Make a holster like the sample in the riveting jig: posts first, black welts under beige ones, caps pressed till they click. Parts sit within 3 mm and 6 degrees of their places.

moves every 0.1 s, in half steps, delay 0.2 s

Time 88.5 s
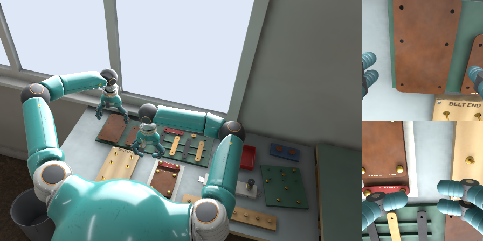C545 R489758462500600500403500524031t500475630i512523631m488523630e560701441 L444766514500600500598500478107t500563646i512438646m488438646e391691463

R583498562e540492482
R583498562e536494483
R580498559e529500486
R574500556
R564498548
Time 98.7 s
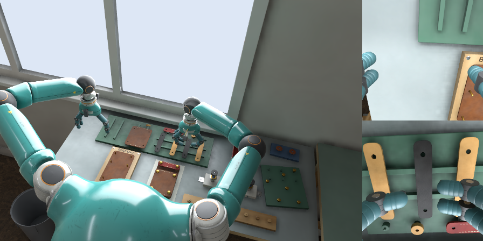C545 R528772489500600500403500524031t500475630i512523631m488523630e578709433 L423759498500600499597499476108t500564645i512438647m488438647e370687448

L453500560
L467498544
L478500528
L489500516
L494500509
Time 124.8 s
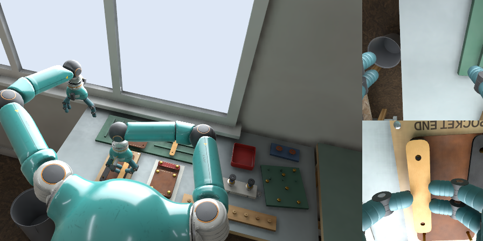C545 R462774451500600500403500525016t500481629i512514631m488514631e536711444 L409759517500600500597500476108t500564645i512438647m488438647e373689452

hold
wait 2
R500500500502500502500
R500502500503500507500
R500504500
R500504500
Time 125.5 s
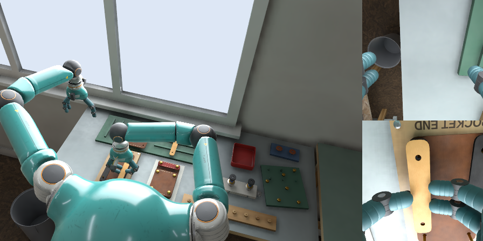C545 R462775451499600501403499525016t500481629i512514631m488514631e538712444 L409759517500600500597500476108t500564645i512438647m488438647e373689452

R500506500
R500508500
R500508500
R500508500
R500510500
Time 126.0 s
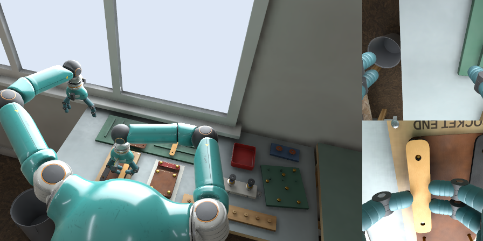C545 R462776451497600501403497524016t500481629i512514631m488514631e538713444 L409759517500600500597500476108t500564645i512438647m488438647e373689452

R500510500
hold
R500502500
hold
R500500500500500502500
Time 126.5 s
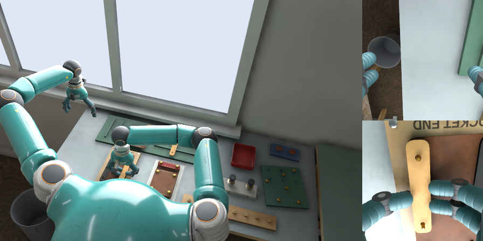C545 R462778451497600501403497524016t500481629i512514631m488514631e538714444 L409759517500600500597500476108t500564645i512438647m488438647e373689452

hold
hold
Rt500502500i500498499m500498499
Rt500500499i500499500m500499500
Rt500498500i500502500m500502500
Rt500497500i500503500m500503500
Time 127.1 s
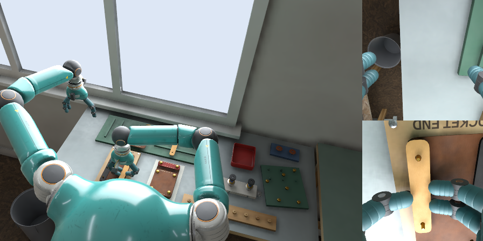C545 R462778451496600501403496525016t500481629i512514631m488514631e538714444 L409759517500600500597500476108t500564645i512438647m488438647e373689452

Rt500495500i500505500m500505500
Rt500497500i500507500m500507500
hold
hold
hold
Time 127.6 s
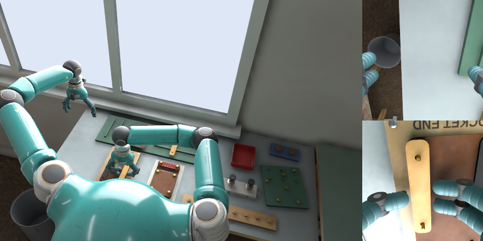C545 R462778451496600501403496525026t500477629i512520631m488520631e538714444 L409759517500600500597500476108t500564645i512438647m488438647e373689452

hold
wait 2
R500490500
R500472500e500476502
R504448503
R505426505
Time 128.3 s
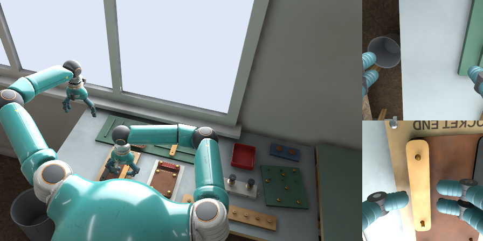C545 R462777451496600501403496525028t500477629i512522631m488522631e538714444 L409759517500600500597500476108t500564645i512438647m488438647e373689452

R519422516t500499500
R540440535500500498500
R560464549i500501500m500501500
R572484559498500498500
R579498565
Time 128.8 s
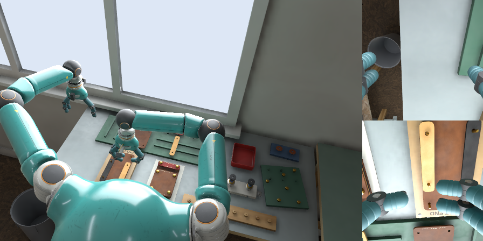C545 R468759457497600501403496524029t500476629i512522631m488522631e543704444 L409759517500600500597500476108t500564645i512438647m488438647e373689452

R581502565e555498489
R579502563500498498500
R579500565
R579500565500500498500
R579500565498500498500
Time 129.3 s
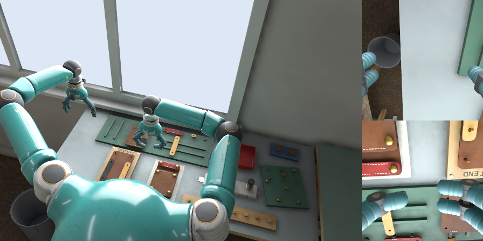C545 R490758474498600501403498523030t500476629i512523631m488523631e557703441 L409759517500600500597500476108t500564645i512438647m488438647e373689452

R576508560
R569522555501500496500
R552536543
R530548524e504518499
R512548511e502518498
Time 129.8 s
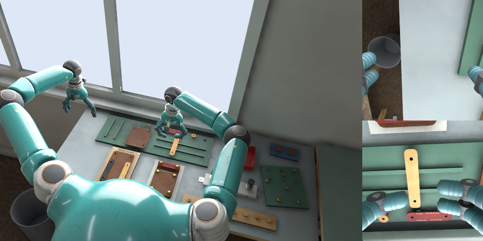C545 R512763492500600500403500524030t500476629i512523631m488523631e565706439 L409759517500600500597500476108t500564645i512438647m488438647e373689452

R504536503e500516500
R500524500
R498512500
R498506500
hold
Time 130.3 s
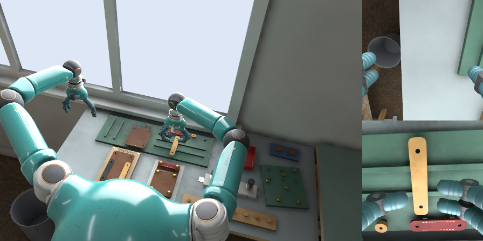C545 R513771493500600500403500524030t500476629i512523631m488523631e565710439 L409759517500600500597500476108t500564645i512438647m488438647e373689452

hold
R500500500
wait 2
R504514499
R509526496
R507530497500502500500
R502526498
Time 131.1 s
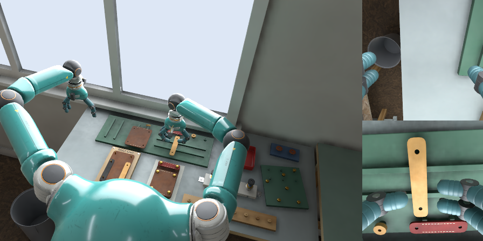C545 R514774493500600500403500524030t500476629i512523631m488523631e566712439 L409759517500600500597500476108t500564645i512438647m488438647e373689452

R500520498
R500512500
hold
R500502500
Rt500505500i500495499m500495499
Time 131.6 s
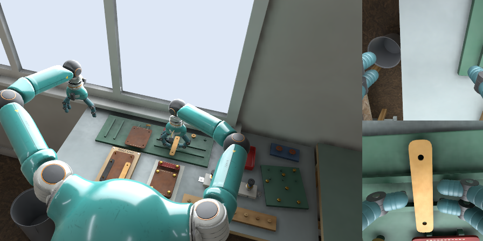C545 R514779493500600500403500525030t500476629i512523631m488523631e566714438 L409759517500600500597500476108t500564645i512438647m488438647e373689452

hold
Ri500495500m500494500
Rt500503500i500495500m500495500
Ri500495500m500495500
Rt500502500i500495500m500495500
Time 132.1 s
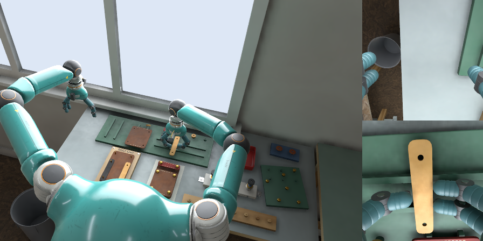C545 R514779492500600500403500525021t500480629i512518631m488518631e566714438 L409759517500600500597500476108t500564645i512438647m488438647e373689452

Rt500498500i500499500m500498500
Rt500500499m500499499
Rt500503498i500499499m500499499
Rt500503499m500499499
Rt500504499i500497499m500497499
hold
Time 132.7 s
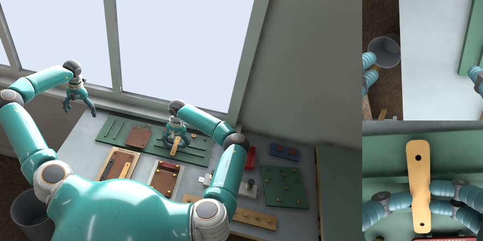C545 R514779493500600500403500525017t500481629i512515631m488514630e566714438 L409759517500600500597500476108t500564645i512438647m488438647e373689452

hold
R500486498
R497472495
R482466486
R466468475
R438480465e478486510
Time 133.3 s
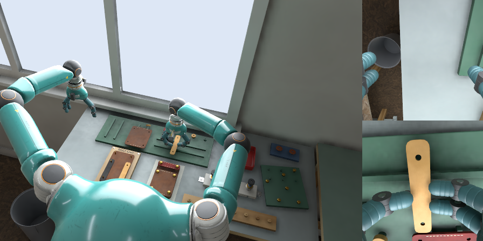C545 R514776492500600500403500524016t500481630i512514631m488514631e566713438 L409759517500600500597500476108t500564645i512438647m488438647e373689452

R413496456e460494514
R402504450e448502516
R402504450e444502515
R402506450e438504514
R402506450e434506511
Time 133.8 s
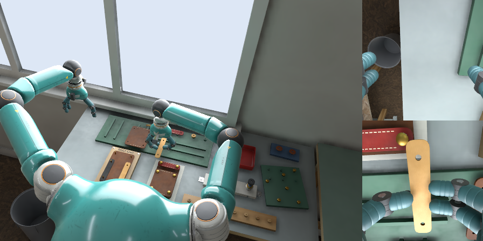C545 R496772482500600500403500524016t500481630i512514631m488514631e558710441 L409759517500600500597500476108t500564645i512438647m488438647e373689452

R402502450500498502500e431504509
R402504450e425504505
R402504450
R404504450
R417502459
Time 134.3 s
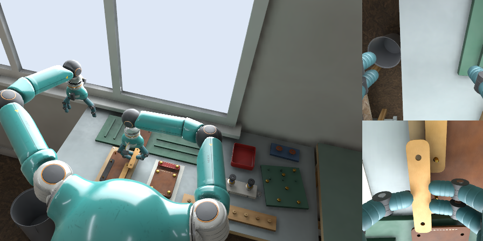C545 R468774468500600500403500524016t500481630i512514631m488514631e539711444 L409759517500600500597500476108t500564645i512438647m488438647e373689452

R431502466
R452502474
R469500483
R481500492
R489500496
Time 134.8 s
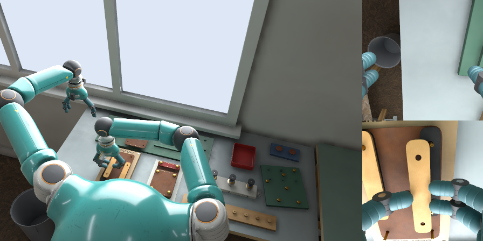C545 R447775457500600500403500524016t500481630i512514631m488514631e521713442 L409759517500600500597500476108t500564645i512438647m488438647e373689452

hold
hold
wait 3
R500502500
R500502500500502500500
R500504500
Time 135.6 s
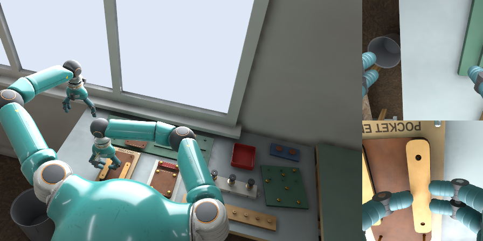C545 R445774455500600500403500524016t500481630i512514631m488514631e518713442 L409759517500600500597500476108t500564645i512438647m488438647e373689452

R500504500
R500506500
R500506500
R500508500
R500508500
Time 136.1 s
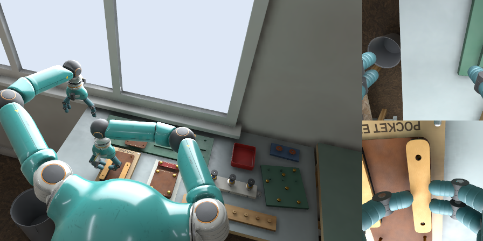C545 R445776455500600500403500525016t500481630i512514631m488514631e518713442 L409759517500600500597500476108t500564645i512438647m488438647e373689452

R500510500
R500510500
hold
hold
hold
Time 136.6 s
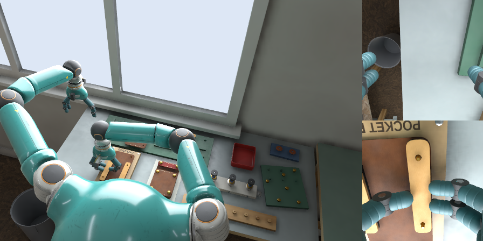C545 R445778456500600500403500525016t500481630i512514631m488514631e518715442 L409759517500600500597500476108t500564645i512438647m488438647e373689452

Rt500502499i500499500m500498500 L519500496
Rt500501500i500499500m500499500 L541500490
Rt500498500i500502500m500502500 L568500485
R500498500t500497500i500503500m500503500 L588502479e533490521
R500480500t500495500i500506500m500506500e506482501 L599502475
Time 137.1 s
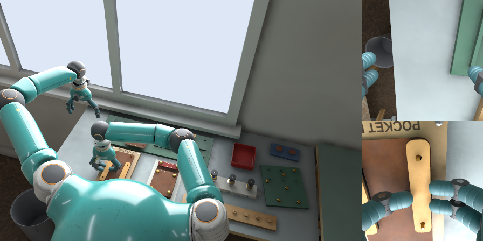C545 R445778456500600500403500525016t500481630i512514631m488514631e518715442 L415759515500600500597500476108t500564645i512438647m488438647e374689453

R502456500i500506500m500507500 L601502475
R507430504502500500500t500498500i500505500 L603502476
R519416508 L603502476
R547430522m500501500 L601500475
R575458533 L601502475
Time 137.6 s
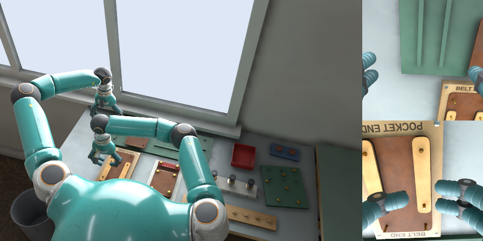C545 R447764456499600501403499525028t500476630i512521631m488522631e521707443 L445760508500600500597500476108t500564645i512438647m488438647e389687461

R594482541498500500500 L601504475e567498524
R600494543 L595506476e567496520
R602500543 L575516480
R599500544e581496494 L553528488
R599498544 L530530494
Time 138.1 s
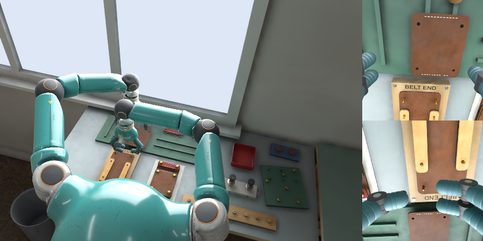C545 R471758467499600500403499525029t500476630i512522631m488522631e543705444 L471762501500600500597500476108t500564645i512438647m488438647e406687467

R601498545 L511526498
R601498545 L502518498
R599500544 L500512500
R599500544
R601498545e551494480
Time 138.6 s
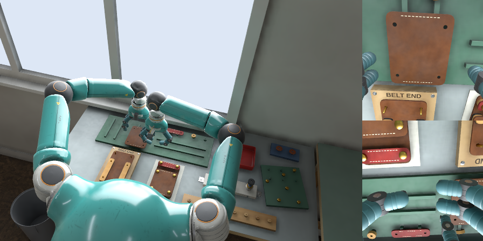C545 R497758478499600500403499524029t500476630i512522631m488522631e560705441 L475768500500600499597500476108t500564645i512438647m488438647e410691469

R602498543e547492479
R596498542500500498500
R584500537
R569500532
R551500522
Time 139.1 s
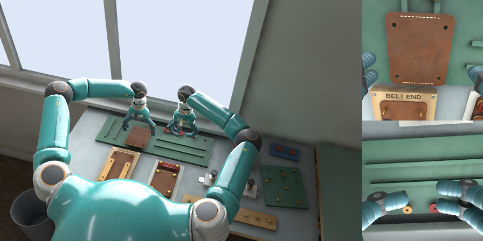C545 R524757490500600500403500524029t500476630i512522631m488522631e573704435 L475768500500600499597500476108t500564645i512438647m488438647e410691469

R534498515
R519498508
R509500504
hold
hold
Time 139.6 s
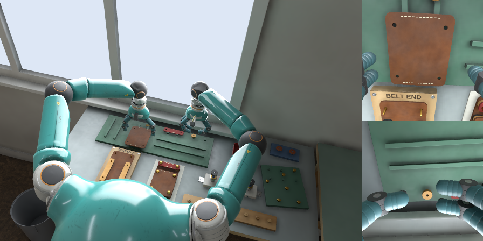C545 R535757495500600500403500524029t500476630i512522631m488522631e577704433 L475768500500600499597500476108t500564645i512438647m488438647e410691469

hold
L498514502
L497528504
L495538503
L495540503
L498534502502500500500
